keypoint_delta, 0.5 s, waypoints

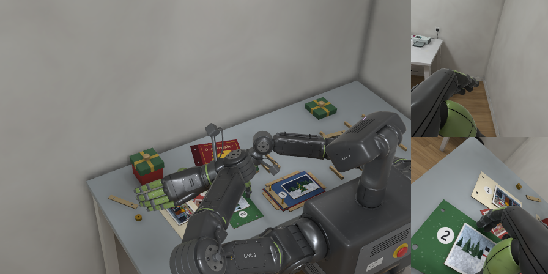R 92 1427 1375, 0 100 0, -88 0 -47, 82, tips 15 -2 124, 24 95 125, 6 96 125, -10 40 66, -21 39 60. L -123 1035 1051, -60 62 50, 73 17 67, 96, tips 15 12 123, 21 -106 124, 4 -106 125, -13 -107 122, -28 -104 102. Base. Camera 2250, 0 64 77, 100 0 0

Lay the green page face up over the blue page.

R500507499496500499504500503t500500500i500500500m500501500r500500500l500500500 L500500500500500500500500500 B500500500
